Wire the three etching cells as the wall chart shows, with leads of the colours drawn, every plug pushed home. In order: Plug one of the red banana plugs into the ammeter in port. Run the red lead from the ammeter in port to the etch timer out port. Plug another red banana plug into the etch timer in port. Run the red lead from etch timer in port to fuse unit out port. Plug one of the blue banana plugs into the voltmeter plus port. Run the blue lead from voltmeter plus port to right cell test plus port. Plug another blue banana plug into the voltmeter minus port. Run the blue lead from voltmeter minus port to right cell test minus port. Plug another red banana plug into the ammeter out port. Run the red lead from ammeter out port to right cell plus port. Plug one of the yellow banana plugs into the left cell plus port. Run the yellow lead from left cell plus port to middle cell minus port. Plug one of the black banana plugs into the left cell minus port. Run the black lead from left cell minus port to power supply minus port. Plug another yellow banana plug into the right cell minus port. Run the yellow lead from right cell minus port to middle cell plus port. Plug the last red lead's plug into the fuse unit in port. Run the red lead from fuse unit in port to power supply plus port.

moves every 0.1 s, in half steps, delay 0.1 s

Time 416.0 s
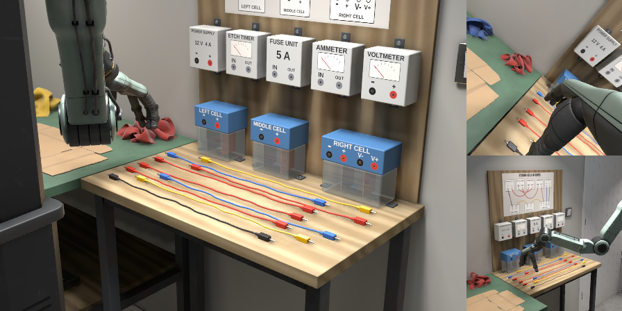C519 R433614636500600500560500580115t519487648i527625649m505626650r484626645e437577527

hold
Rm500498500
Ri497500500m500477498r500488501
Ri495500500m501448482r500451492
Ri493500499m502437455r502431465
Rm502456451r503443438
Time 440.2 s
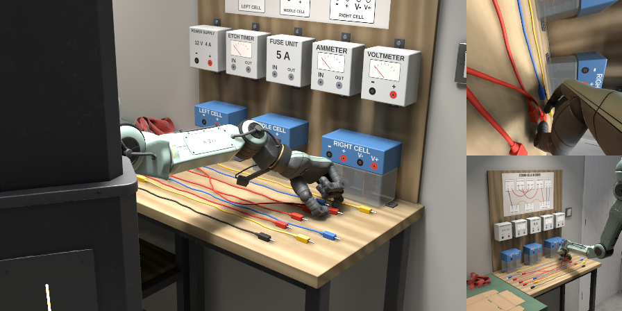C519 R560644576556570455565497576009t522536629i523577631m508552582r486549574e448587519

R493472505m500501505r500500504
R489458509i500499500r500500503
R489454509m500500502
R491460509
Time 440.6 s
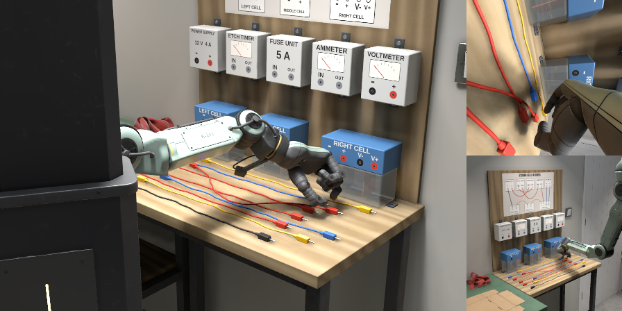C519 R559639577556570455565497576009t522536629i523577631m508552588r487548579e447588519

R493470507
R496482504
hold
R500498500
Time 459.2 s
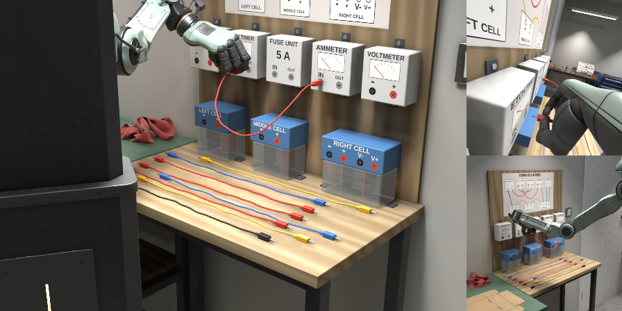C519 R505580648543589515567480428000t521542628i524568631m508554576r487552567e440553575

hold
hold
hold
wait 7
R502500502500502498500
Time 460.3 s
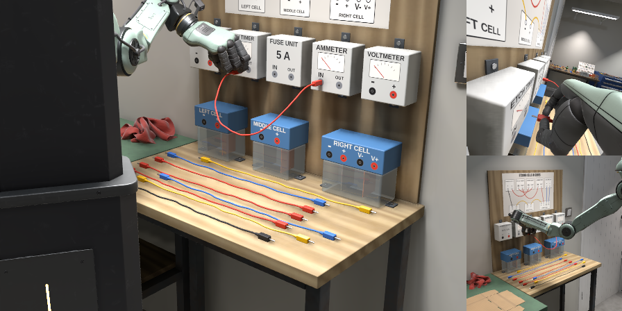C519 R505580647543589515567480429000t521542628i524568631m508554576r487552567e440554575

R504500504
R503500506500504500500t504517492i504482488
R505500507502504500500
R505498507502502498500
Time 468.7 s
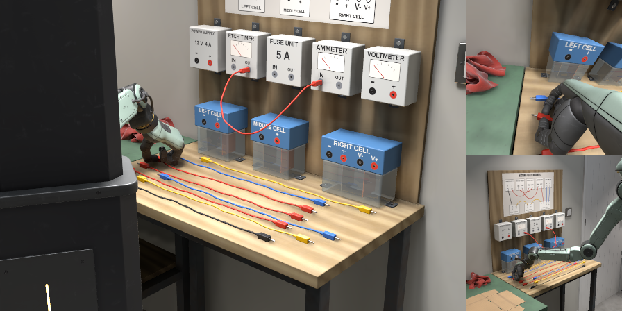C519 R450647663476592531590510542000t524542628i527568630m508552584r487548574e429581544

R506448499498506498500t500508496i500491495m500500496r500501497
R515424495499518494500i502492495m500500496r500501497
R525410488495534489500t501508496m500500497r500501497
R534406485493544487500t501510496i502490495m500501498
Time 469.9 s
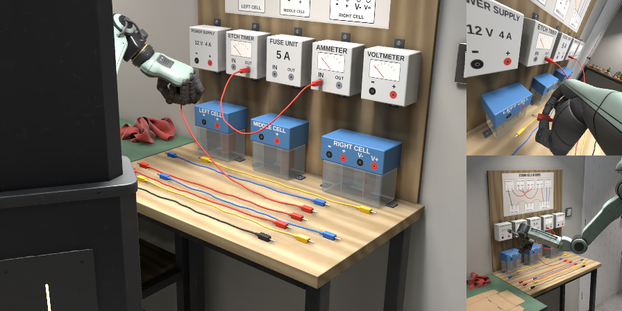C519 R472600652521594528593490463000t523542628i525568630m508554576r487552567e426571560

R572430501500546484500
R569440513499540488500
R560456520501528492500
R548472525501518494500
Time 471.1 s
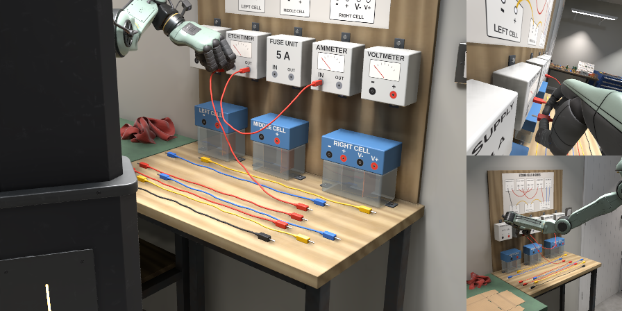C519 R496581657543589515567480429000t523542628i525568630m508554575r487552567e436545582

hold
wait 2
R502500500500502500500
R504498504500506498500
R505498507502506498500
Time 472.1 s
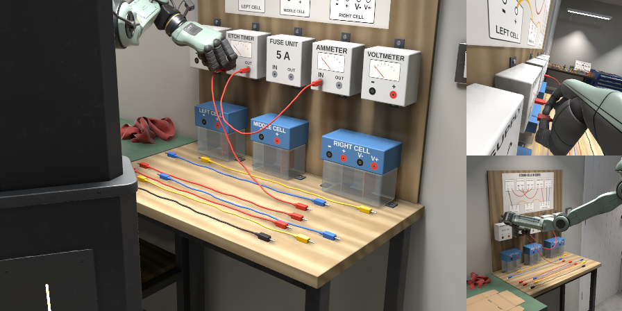C519 R497581658545588514564480426000t523542628i525568630m508554575r487552567e436541585

R504500504
R504500504
R503498506
R505498507
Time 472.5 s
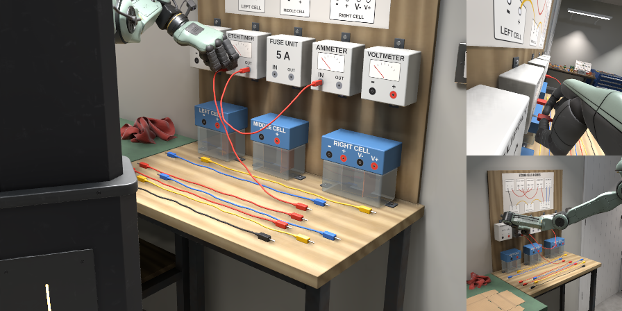C519 R498581659545588514564479426000t523542628i525568630m508554575r487552567e437538586

R505500507t501507497i501492495m500500501
R505500507t502510496i502490494
Rt502511495i502489493
Rt502513494i502487492
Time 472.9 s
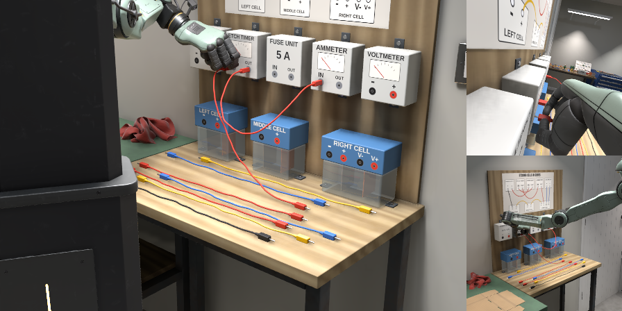C519 R499581660545588514564479426000t522541628i525568630m508554576r487552567e437536587

R502502502t503515493i502485491
Ri503486492
Ri503485491
Rt503516492i503484490
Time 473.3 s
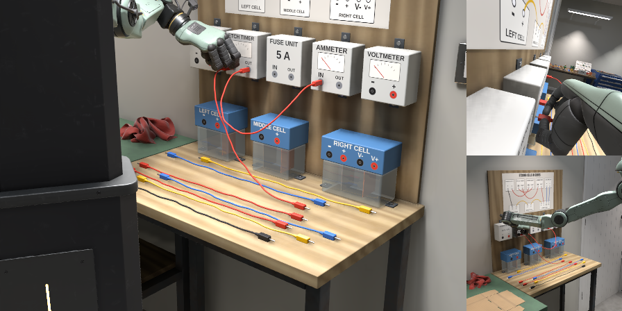C519 R499581660545588515564480426000t522542628i525568630m508554576r487552567e438535587

Rt503515493i503485491
Rt503516492i503484490
hold
R502500502t504522488i505479485
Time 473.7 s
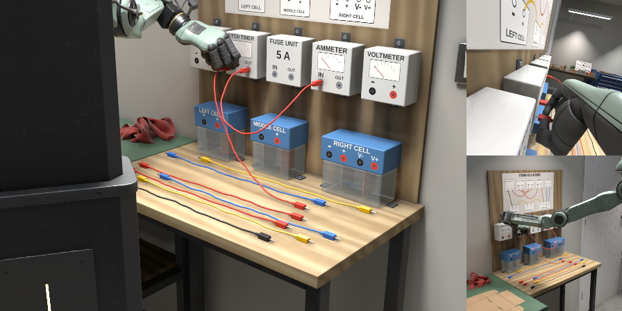C519 R499581661545588515564480426000t522542628i525568630m508554576r487552567e438535587

Rt505526485i506476482
R504500504t505527485i506475482
R505502507500498500500
R507500507i506474481
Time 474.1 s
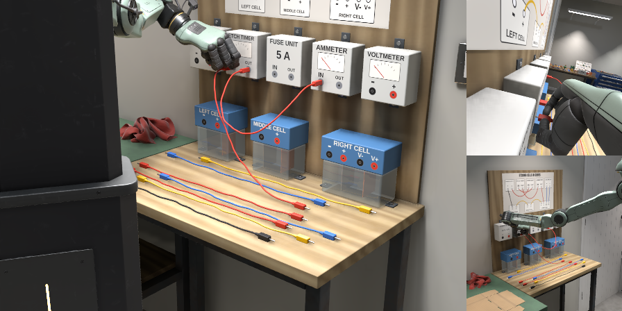C519 R499581661545588515564480426000t521542628i525568630m508554576r487552567e438534588

R509500509
R511502511
R511502511
R511500513500498500500
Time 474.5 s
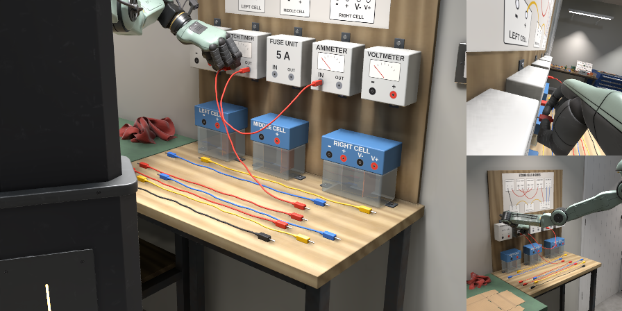C519 R500581662545588515564479426000t519543628i525568631m508554576r487552567e438532589

R511500511
R511500511
hold
R511500511t507526483i506474481
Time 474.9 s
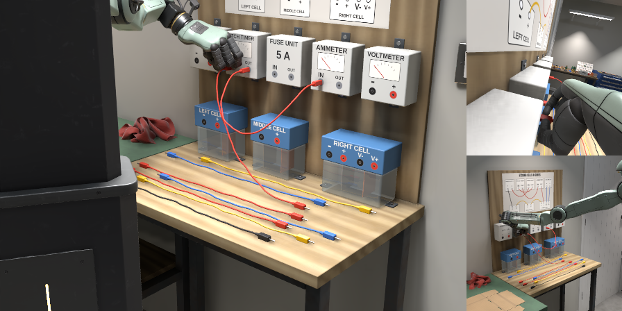C519 R501581662545588515565479427000t519543628i525568631m508554576r487552567e439529590

hold
hold
R505500507t505517491i504483490
R504500502t501503499i501497499
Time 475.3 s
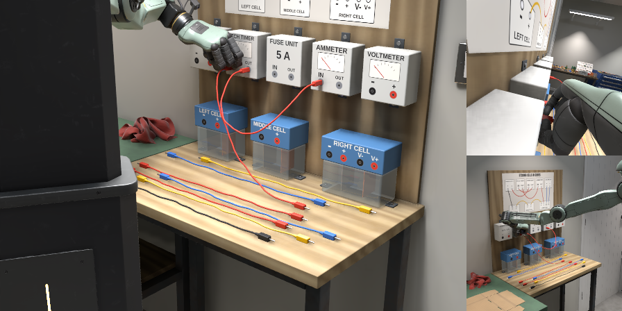C519 R501581663545588515565479427000t518543628i524568631m508554576r487552567e439528590

R502500500t500499500i500501500
R498500496498500500500
R493494487496498500500t501499500i500501500
R488486477496496500500t501499500i500501500
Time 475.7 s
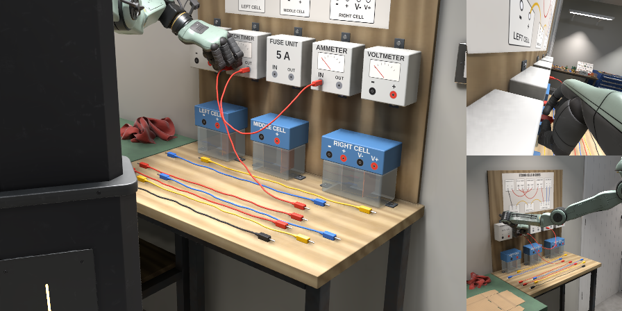C519 R501581662546588515565479427001t518541628i524570631m508554576r487552567e438532589

R487484473496496500500t500496499i499504499
R489486467494494499500t502494500i499506499m500499505r500498505
R494490457490490499500t503495500m500499507r500499506
R499496450488488499500t503498500m500500507r500499506
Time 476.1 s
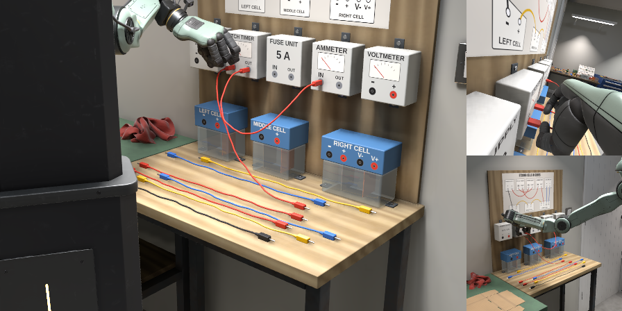C519 R498577656545588513568476431009t519536628i524575630m508553579r487551570e436544583

R499498448488486499500t502501500m500500507r500499506
R499498446486486499500t501502500m500499506r500498505
R502500436482484498500m499499505r500498504
R507506426478480498500
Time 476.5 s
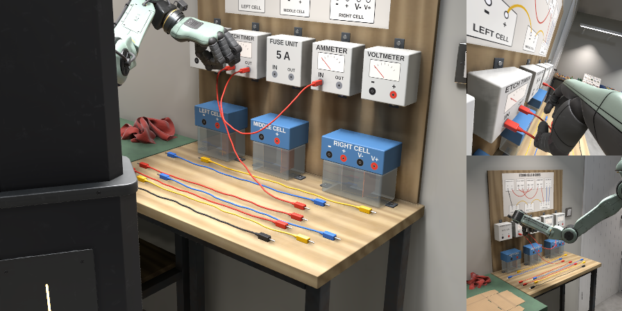C519 R498577644544589510575469442009t522536628i523576630m508553588r487549578e435559572

R512510419476476498500m500500501
R517516405472472499500r500500501
R525526394466468499500
R531538393462466500500
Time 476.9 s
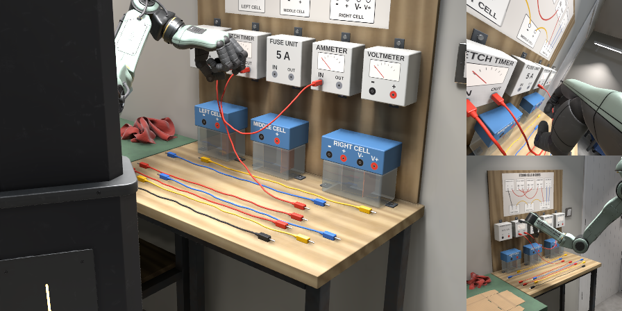C519 R501580624543590501585460466009t522536628i523576630m508552589r487548579e434574555

R535548395460468500500
R540558403464472500500
R541566408468474503500
R541572412470474501500
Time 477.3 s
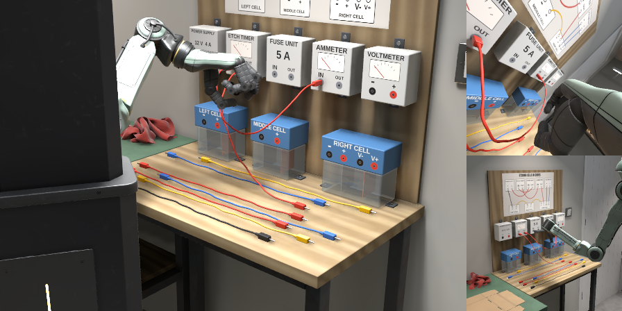C519 R509591600544589486590456499008t522537628i523576630m508552589r487548580e434586532

R541576416472474501500
R542580420472472499500
R543584428470470497500
R545584450466466499500
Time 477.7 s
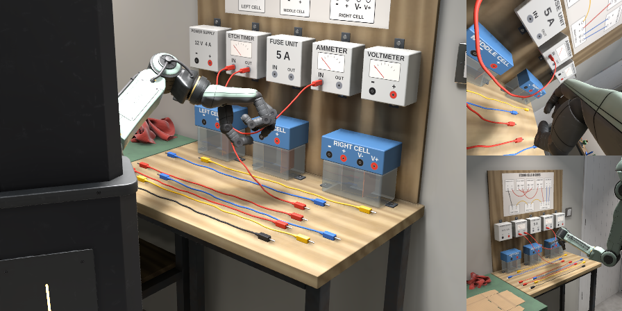C519 R519608581547585476587460528008t522537628i523576630m508552589r487548580e430592511

R549580477462464502500
R549566509459466506500
R547548533459470510500
R540534542463476510500
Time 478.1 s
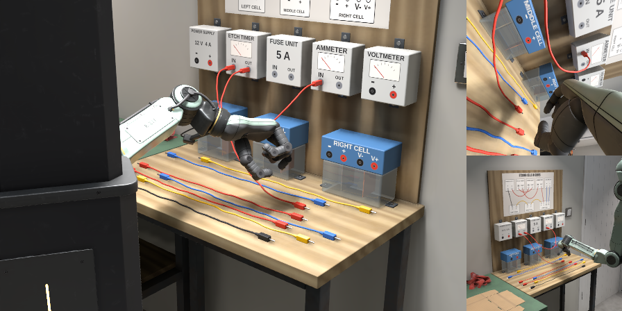C519 R530623578552577464577476559009t522537628i523576630m508552589r487548580e429592505

R534528542467480511500
R529524533473484509500
R524524522479488508500
R521524510487490505500
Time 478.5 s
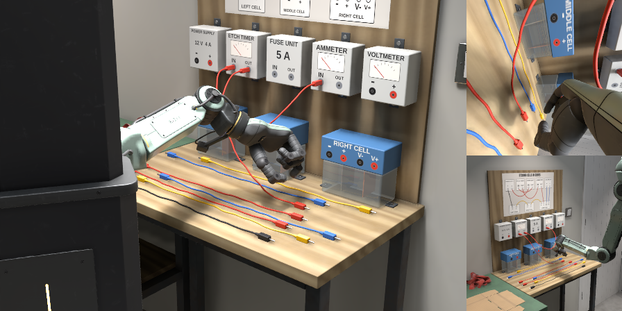C519 R537629585552571453568498573009t522537628i523576630m508552589r487548580e438590517

R516522502494494503500
R508514499
R502504498
R500500500500500500500
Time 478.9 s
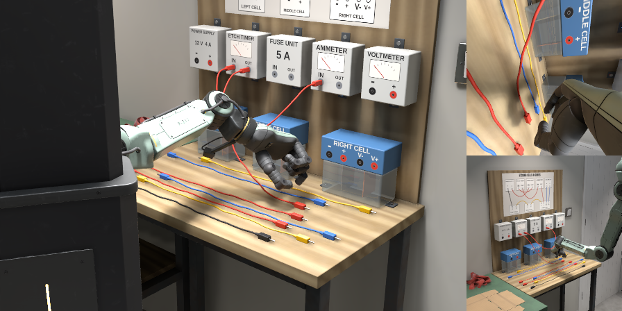C519 R540633586552569451566504575009t522537628i523576630m508552589r487548580e441589520

hold
R500502500
R507516495
R513532489
R513542489
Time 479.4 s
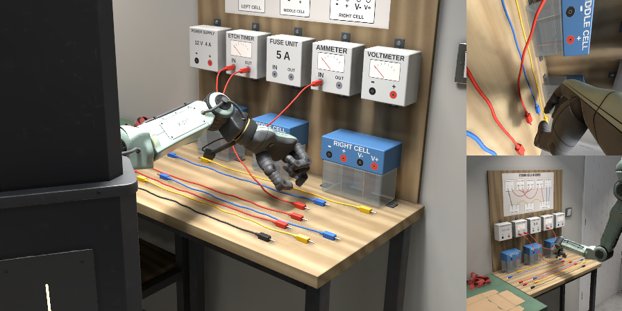C519 R540634586552569451566504575009t522537628i523576630m508552589r487548580e441589520

R509546493
R504538496
R502524498
R500512500
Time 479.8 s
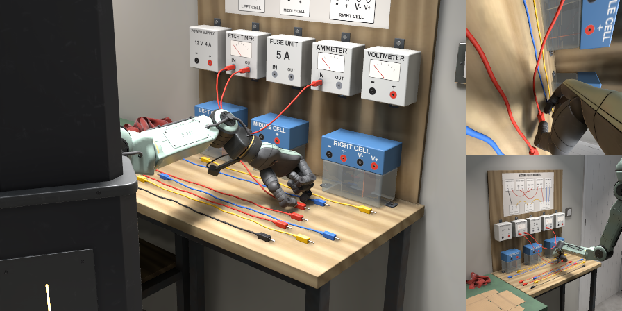C519 R543644583552569450566504575009t522537628i523576630m508552589r487548580e442588520

hold
hold
Rt500502500i500497500
Rt500504500i500496500
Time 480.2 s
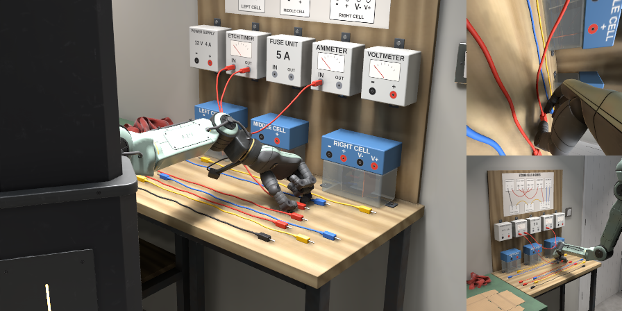C519 R543645584553569451566503575008t522537628i524576630m508552589r487548580e442588520

Ri500496500
Rt500503500i500495500
hold
Rt500502500i500495500
